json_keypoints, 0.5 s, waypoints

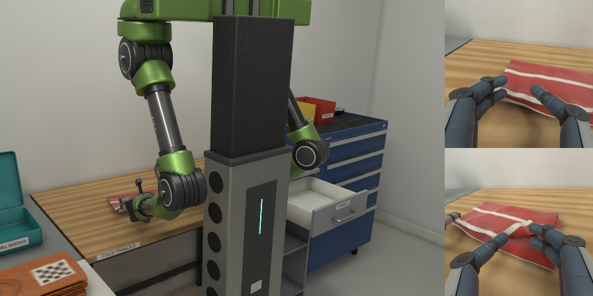R 337 -66 859, 91 29 -30, 31 -95 0, 31, tips 0 -24 146, 12 23 147, -12 23 147. L 372 129 859, 95 -5 -30, -5 -100 0, 34, tips 0 26 145, 12 -25 146, -12 -25 146. Base. Camera -925 799 1497, 73 -63 -28, -65 -76 3
{"right": {"points": [228.3, -100.9, 895.0, 329.6, -41.9, 859.2, 345.1, -90.0, 859.2], "thumb": [0.0, -24.4, 145.5], "index": [11.5, 23.0, 146.8], "middle": [-11.5, 23.3, 146.6]}, "left": {"points": [257.9, 135.5, 894.9, 370.7, 102.3, 858.7, 373.6, 156.3, 858.9], "thumb": [0.0, 26.1, 145.1], "index": [11.5, -25.3, 146.2], "middle": [-11.5, -24.9, 146.5]}, "base": [0.0, 0.0, 0.000]}

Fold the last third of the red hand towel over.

{"right": {"points": [220.1, -102.1, 994.7, 317.3, -42.1, 950.2, 333.8, -90.2, 950.4], "thumb": [0.0, -24.8, 145.7], "index": [11.5, 22.9, 146.9], "middle": [-11.5, 23.5, 146.3]}, "left": {"points": [248.8, 133.0, 995.2, 359.4, 103.7, 949.8, 360.5, 158.2, 950.1], "index": [11.5, -25.8, 146.2], "middle": [-11.5, -24.7, 147.0]}}
